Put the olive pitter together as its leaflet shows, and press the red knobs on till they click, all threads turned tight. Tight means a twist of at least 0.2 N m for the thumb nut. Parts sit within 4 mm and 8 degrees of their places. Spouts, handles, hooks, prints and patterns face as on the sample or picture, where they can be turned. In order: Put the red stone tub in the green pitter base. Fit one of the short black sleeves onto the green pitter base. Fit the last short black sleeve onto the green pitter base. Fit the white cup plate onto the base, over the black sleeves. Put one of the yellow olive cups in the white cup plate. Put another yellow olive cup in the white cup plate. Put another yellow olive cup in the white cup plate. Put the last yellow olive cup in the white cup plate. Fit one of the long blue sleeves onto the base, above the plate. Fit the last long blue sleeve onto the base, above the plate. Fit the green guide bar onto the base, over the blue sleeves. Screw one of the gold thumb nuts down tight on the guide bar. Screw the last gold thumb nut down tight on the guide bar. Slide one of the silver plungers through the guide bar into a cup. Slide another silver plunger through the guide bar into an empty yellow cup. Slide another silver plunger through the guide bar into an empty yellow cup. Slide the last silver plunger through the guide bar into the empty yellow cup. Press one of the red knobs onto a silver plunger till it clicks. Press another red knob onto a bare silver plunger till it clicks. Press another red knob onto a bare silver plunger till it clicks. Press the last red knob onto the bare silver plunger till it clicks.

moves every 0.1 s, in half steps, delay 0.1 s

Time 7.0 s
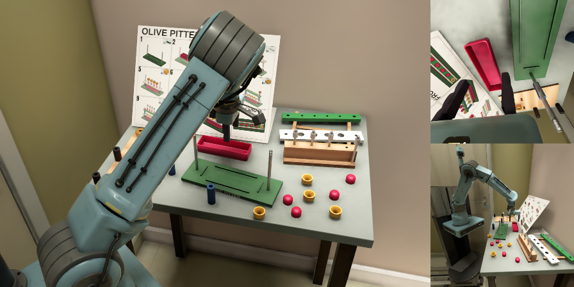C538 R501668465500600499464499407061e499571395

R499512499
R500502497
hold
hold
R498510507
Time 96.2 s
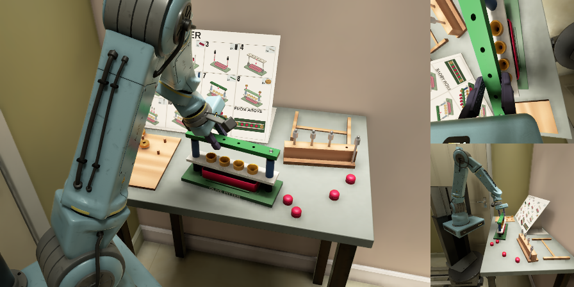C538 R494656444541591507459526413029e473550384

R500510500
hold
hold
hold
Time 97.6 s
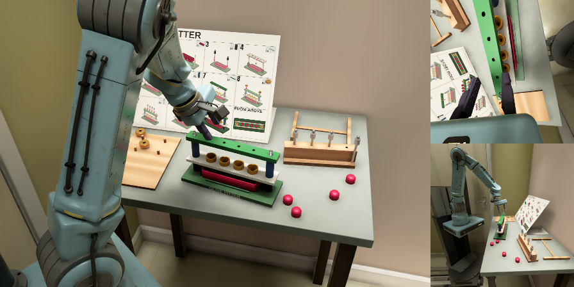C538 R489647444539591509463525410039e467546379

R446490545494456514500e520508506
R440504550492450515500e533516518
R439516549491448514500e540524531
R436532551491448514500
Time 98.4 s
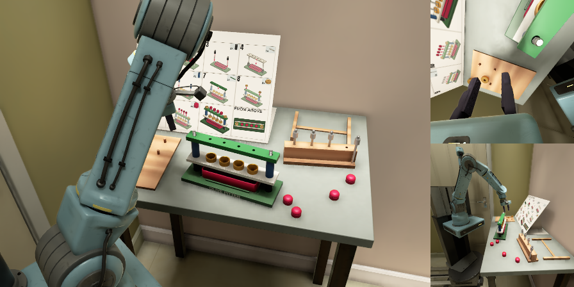C538 R463657465511598514531510406039e480556393

R442564546486452508500
R445560543487456507500
R451552538488460505500
R458544531490466504500
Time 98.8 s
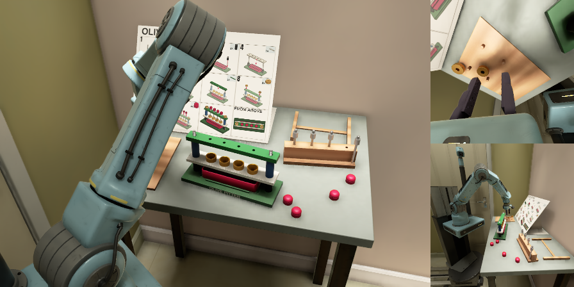C538 R451670475502600506562504422039e484571411

R468534524493474501500
R480522516494482500500
R487512509497490500500
R496506504499496501500
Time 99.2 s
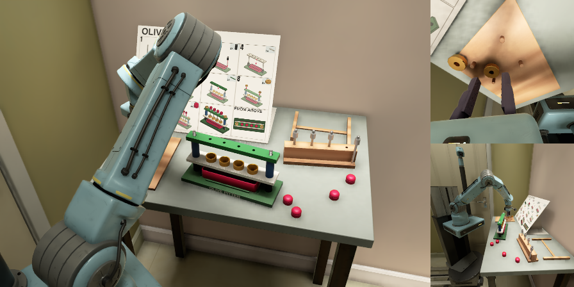C538 R444677480500600500575500434039e482580422

R500502500500498500500
hold
hold
R501512501
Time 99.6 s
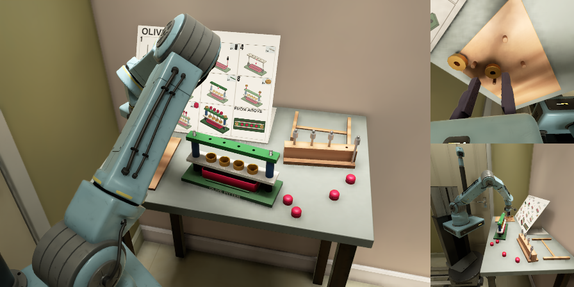C538 R444678480500600500576500435039e482581423

R500524503
R497526503e507520510
R496520501
hold
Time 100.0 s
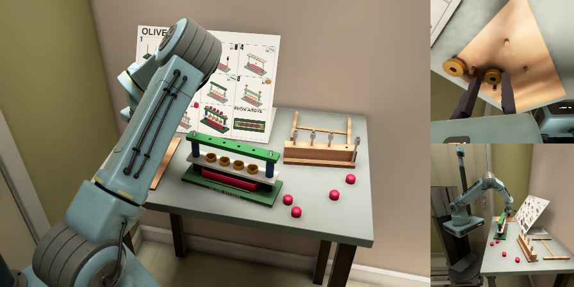C538 R444682480500600500576500435039e482584425

R500502500
R500500500500500500485
hold
hold
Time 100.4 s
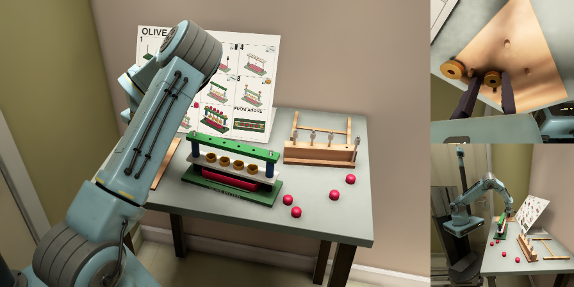C538 R444683480500600500576500435032e483585425

hold
hold
hold
R500486500
R503468497
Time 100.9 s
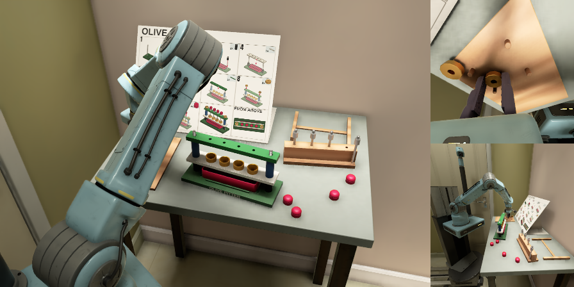C538 R444683480500600500576500435028e483585425

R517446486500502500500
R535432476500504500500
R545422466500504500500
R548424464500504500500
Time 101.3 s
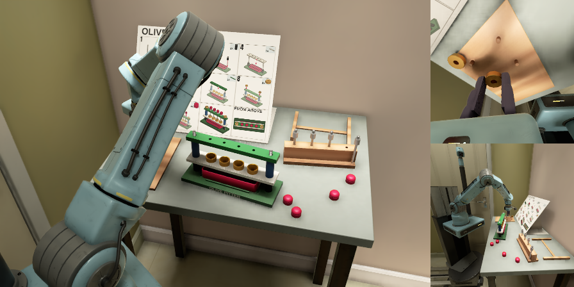C538 R449670477500600500575500434028e485574414

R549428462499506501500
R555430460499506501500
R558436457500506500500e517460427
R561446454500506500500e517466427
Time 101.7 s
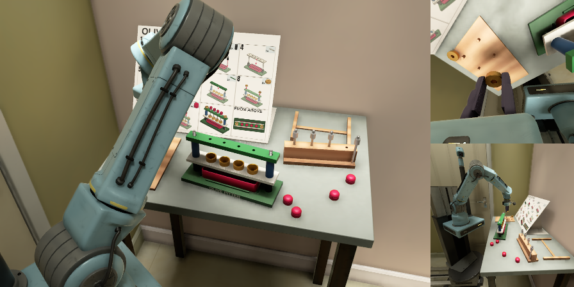C538 R461654468500600501572501431027e488564398

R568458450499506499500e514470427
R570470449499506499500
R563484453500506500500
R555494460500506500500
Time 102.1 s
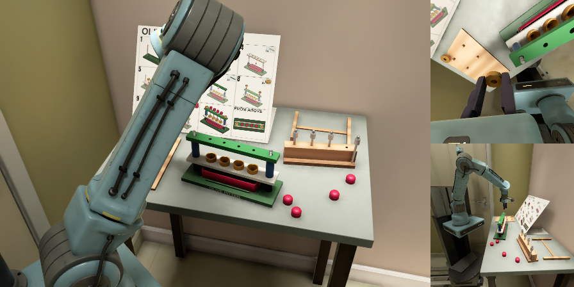C538 R475645457500600501569500427027e491559383

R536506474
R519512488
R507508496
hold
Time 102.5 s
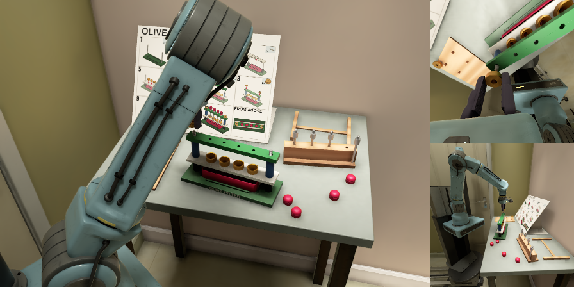C538 R482646452500600501568501426027e492558379

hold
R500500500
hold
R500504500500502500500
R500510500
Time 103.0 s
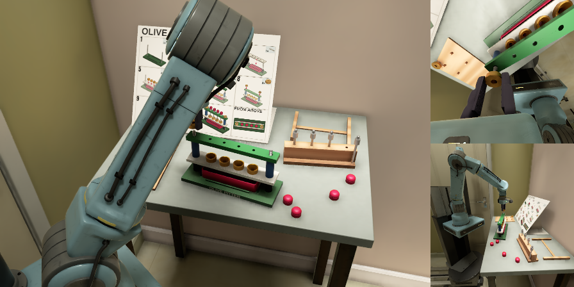C538 R482647452500600501567500426027e493558379

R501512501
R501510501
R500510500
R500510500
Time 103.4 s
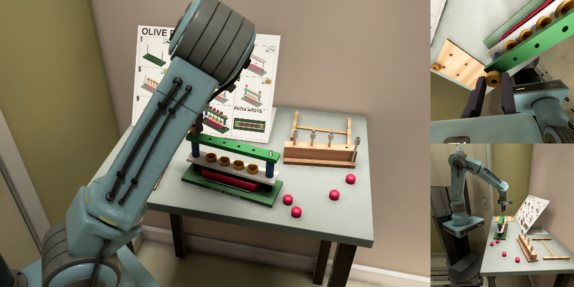C538 R482649452500600501567500426027e493559380

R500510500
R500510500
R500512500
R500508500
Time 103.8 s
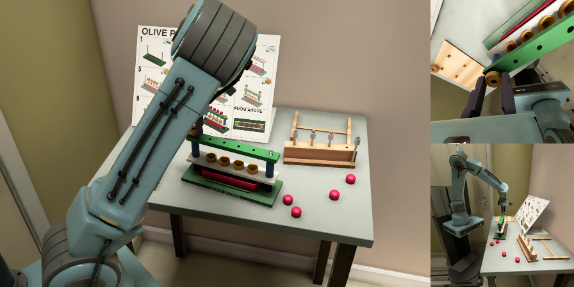C538 R482652452500600501567500426027e494560381

R500500500
hold
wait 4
R500500500500500500490
R500502500500506500490
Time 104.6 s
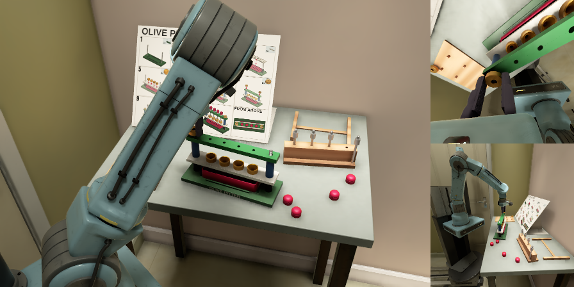C538 R482652452500600501567500426027e494560381

R497502497499532501490
R496502496499558501500
R492502494500582500500
R490502495500596500500
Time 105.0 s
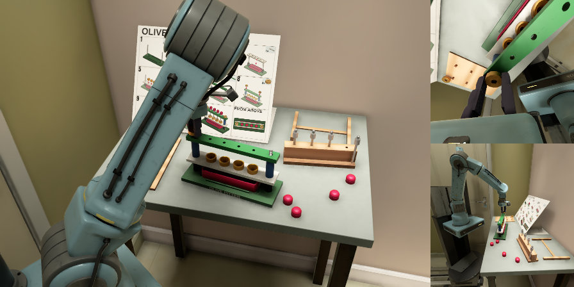C538 R481652451500600501541500409027e492559382

R489502497500604500500
R489502500500608500500
R489502502500606500500
R488502505500608500500e468490513
